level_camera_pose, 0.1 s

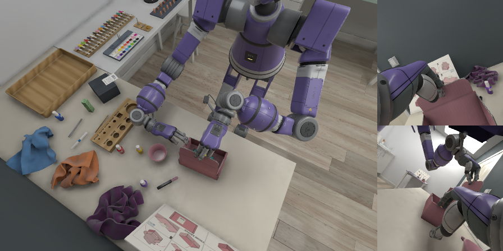R -56 869 393, 55 79 -28, 71 -62 -34, 64, tips 15 7 125, 24 86 125, 6 87 125, -10 40 66. L 26 696 260, -34 87 -37, 30 47 83, 0, tips 15 -41 123, 24 -52 126, 7 -52 125, -10 -41 57. Base. Camera 1700, -2 88 48, 100 2 0
R486717348555579472571438466064t500500500i500500500m500500500r500500500 L507674315466587463530547583000t500500500i500500500m500500500r500500500 B500500500

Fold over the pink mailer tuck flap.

R486719348554580473572440464050i499500500m499491499 L506676315462578451524560577000t506462476i493524488m498520487r500499498
